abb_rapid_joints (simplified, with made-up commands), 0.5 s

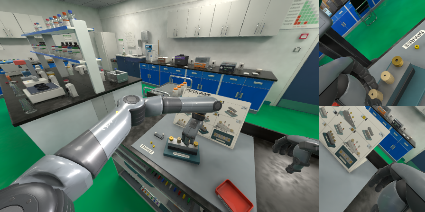R joints 51 103 -43 116 -95 59 -143, 514 -282 225, 0 0 -100, 100 0 0, 57, tips 17 10 124, 27 83 125, 6 84 125, -16 84 121. L joints 89 30 -80 68 117 -107 -138, 562 55 118, 9 -4 -100, 96 -26 10, 17, tips 16 -27 124, 25 -61 125, 6 -60 125, -13 -40 66. Torso joints 604. Base. Camera 132 35 582, 78 34 -52, 40 -92 0
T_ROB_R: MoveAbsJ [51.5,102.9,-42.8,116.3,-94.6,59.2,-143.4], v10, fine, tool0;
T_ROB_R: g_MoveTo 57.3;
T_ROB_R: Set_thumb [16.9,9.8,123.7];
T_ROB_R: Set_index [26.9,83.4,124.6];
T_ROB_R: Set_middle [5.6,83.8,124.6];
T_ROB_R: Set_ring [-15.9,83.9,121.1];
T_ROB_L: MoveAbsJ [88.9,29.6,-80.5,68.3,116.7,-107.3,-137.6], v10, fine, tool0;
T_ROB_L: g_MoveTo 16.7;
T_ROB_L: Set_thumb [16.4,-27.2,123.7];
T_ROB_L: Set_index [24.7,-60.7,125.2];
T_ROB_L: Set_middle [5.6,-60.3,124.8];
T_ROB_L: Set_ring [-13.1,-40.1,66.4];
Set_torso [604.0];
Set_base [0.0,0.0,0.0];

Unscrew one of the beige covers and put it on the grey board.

T_ROB_R: MoveAbsJ [51.6,102.7,-42.8,116.3,-94.8,59.3,-143.3], v10, fine, tool0;
T_ROB_R: Set_thumb [17.0,9.6,123.7];
T_ROB_R: Set_index [27.0,83.7,124.6];
T_ROB_R: Set_middle [5.6,83.4,124.6];
T_ROB_R: Set_ring [-16.0,83.5,121.1];
T_ROB_L: MoveAbsJ [88.5,30.2,-79.7,67.7,118.0,-106.1,-132.6], v10, fine, tool0;
T_ROB_L: g_MoveTo 0.6;
T_ROB_L: Set_thumb [18.2,-42.6,119.4];
T_ROB_L: Set_index [23.7,-52.5,121.8];
T_ROB_L: Set_middle [5.6,-54.0,121.3];
T_ROB_L: Set_ring [-13.2,-40.2,60.7];
